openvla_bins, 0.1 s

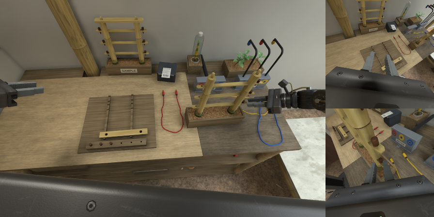R 423 -30 757, -74 3 67, 41 -77 49, 20. L -422 -69 520, 43 -22 88, 84 46 -30, 31. Base. Head 5 57. Camera 796, 0 -54 -84

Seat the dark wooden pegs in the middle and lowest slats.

125 127 130 128 128 128 45 128 128 128 128 128 128 71 128 128 128 128 128
